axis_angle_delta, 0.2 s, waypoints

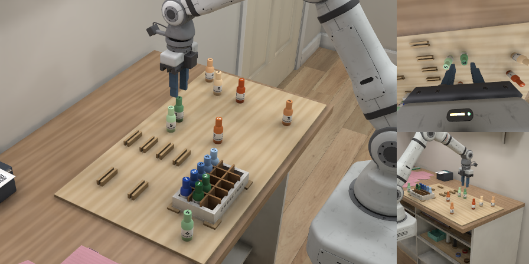R 636 17 113, -1 1 -100, 4 -100 -1, 36. Camera -103 1093 894, 43 -69 -58, -84 -55 3

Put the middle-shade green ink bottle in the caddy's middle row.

position: 0.1 -0.2 -0.6; rotation: -0.64 -0.61 0.47 0.8
